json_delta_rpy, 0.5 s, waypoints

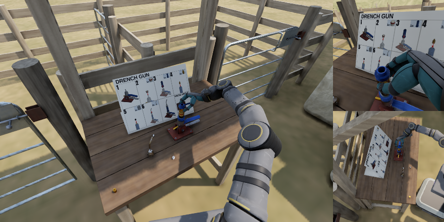R 604 -20 175, -30 68 -67, 93 37 -4, 23, tips 12 19 104, 18 55 105, 4 55 105. Base. Camera 22 146 710, 72 -11 -68, -15 -99 0

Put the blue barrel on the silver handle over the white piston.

{"arm": {"position": {"x": -4.0, "y": -1.9, "z": -0.1}, "rotation": {"roll": -0.3, "pitch": -0.2, "yaw": -43.4}, "grip": 0.11, "thumb": {"thumb_x": 1.8, "thumb_y": 13.6, "thumb_z": -3.0}, "index": {"index_x": -0.6, "index_y": -8.1, "index_z": -2.2}, "middle": {"middle_x": 0.2, "middle_y": -2.6, "middle_z": -1.0}}, "base": {"forward": -0.1, "left": -0.2, "turn_left": 0.0}}
